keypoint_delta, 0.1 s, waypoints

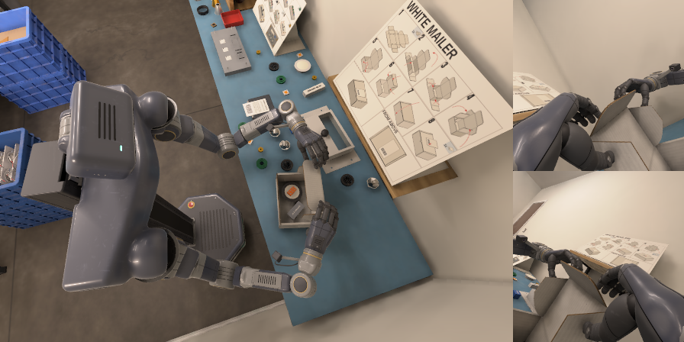R 192 807 181, 27 55 79, 24 -83 50, 56, tips 14 11 124, 21 82 125, 4 82 125, -13 83 121, -28 85 109. L 188 807 358, 31 55 -78, -26 83 49, 56, tips 15 -11 125, 21 -82 126, 4 -82 126, -12 -83 122, -27 -85 109. Base. Camera 1824, -2 93 38, 100 2 0

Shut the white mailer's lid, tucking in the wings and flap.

R483519500515498498496488506t500500500i500499500m500499500r500499500l500499500 L483518498514498503496489495t500499500i500501500m500500500r500500500l500500500 B499500500
